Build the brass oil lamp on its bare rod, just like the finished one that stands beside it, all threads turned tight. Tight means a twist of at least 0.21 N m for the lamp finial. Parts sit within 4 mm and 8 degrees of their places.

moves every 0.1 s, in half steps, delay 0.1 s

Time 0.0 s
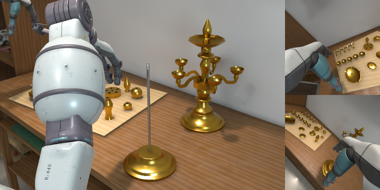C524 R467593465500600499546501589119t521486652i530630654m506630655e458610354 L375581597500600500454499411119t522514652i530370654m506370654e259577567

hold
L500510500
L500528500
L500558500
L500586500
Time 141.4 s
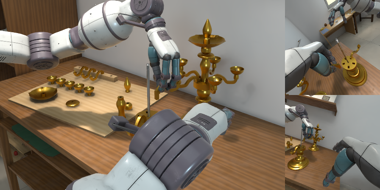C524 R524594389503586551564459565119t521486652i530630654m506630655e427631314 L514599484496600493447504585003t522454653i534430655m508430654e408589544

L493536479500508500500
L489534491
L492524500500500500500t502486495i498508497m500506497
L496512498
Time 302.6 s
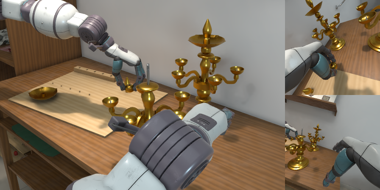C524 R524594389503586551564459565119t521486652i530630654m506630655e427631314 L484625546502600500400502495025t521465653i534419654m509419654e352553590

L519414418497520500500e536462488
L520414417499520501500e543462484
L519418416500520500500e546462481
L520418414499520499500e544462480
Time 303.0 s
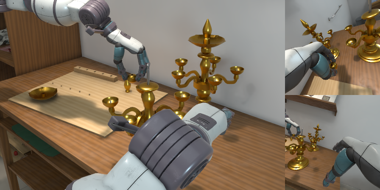C524 R524594389503586551564459565119t521486652i530630654m506630655e427631314 L488608530502600498400502509025t521465653i534419654m509419654e360545587

L519422413497522500500e547462477
L520424411499522501500
L522426410499520501500
L522430404500520500500
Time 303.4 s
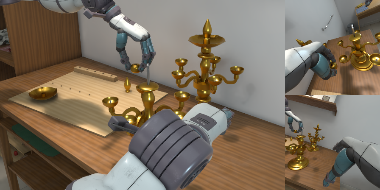C524 R524594389503586551564459565119t521486652i530630654m506630655e427631314 L492592512502600497403503524025t521465653i534419654m509419654e369538583

L522430404499520499500e560470462
L520434403497520500500e562468457
L520434403497520500500e562470455
L522436404499520499500e559468452
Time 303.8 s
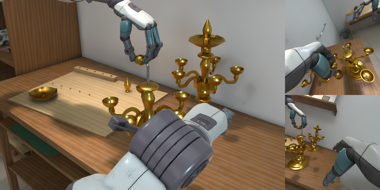C524 R524594389503586551564460565119t521486652i530630654m506630655e427631314 L497579493501600497407503537025t521465653i534419654m509419654e382532575

L520442408500520500500e556472452
L519454424500516500500e548478457
L513480444499512501500e535494470
L508500470
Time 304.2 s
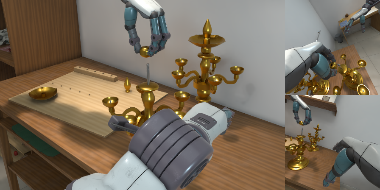C524 R524594389503586551564460565119t521486652i530630654m506630655e426631314 L501567475501600497413502549025t521465653i534419654m509419654e393526566

L502518490499502499500
L499526501
L500510503
L500502500
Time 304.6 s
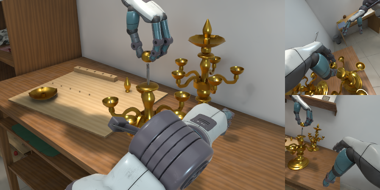C524 R524594389503586551564459565119t521486652i530630654m506630655e426631314 L502569471501600496414503551025t521465653i534419654m509419654e396527564

hold
hold
hold
hold
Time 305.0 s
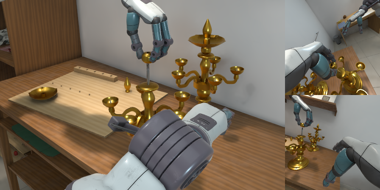C524 R524594389503586551564459565119t521486652i530630654m506630655e426630314 L502570471501600496414503551025t521465653i534419654m509419654e396528564

hold
hold
L499500501
Lt503481495m500510496
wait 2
L499500499503500497500
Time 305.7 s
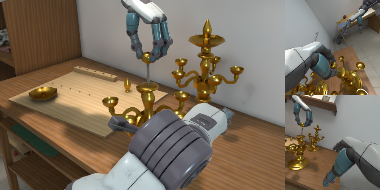C524 R524594389503586551564459565119t521486652i530630654m506630655e426630314 L502570471501600496414503551025t522465653i534419654m509420654e395528564

L497502500506500494500
L497502500506500494500
hold
L500504500
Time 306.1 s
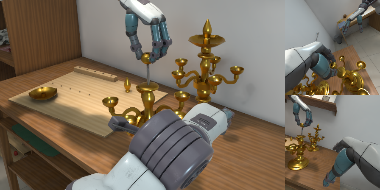C524 R524594389503586551564459565119t521486652i530630654m506630655e426630314 L502570471504600498414504552025t522465653i534419654m509420654e395527564

L500508500
L500510500
L500508500
hold
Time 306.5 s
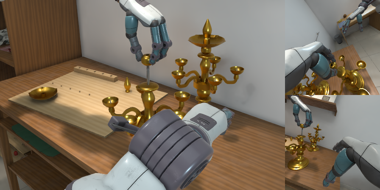C524 R524594389503586551564459565119t521486652i530630654m506630655e426630314 L502572472504600499414504551025t522465653i534419654m509420654e395528565

hold
hold
L500506500
L500516500501500501500
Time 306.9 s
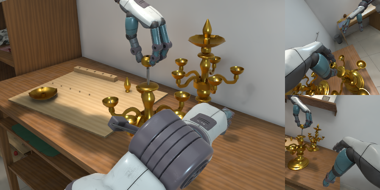C524 R524594389503586551564459565119t521486652i530630654m506630655e426630314 L502573472504600499414504551025t522465653i534419654m509420654e395528565

L500536500
L503550500e504518502
L501556501e503522503
L500548500t501481494e503524503
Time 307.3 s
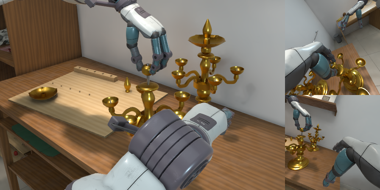C524 R524594389503586551564460565119t521486652i530630654m506630655e426631314 L502581472503600499414503551025t523465653i534419654m509420654e396531565

L500530500500500500500e501514501
L499526501t500485496i498508498m499507497e501514501
L500510500t500495499i499503499m500502499e500502500
Lt500501500i500499500m500499500
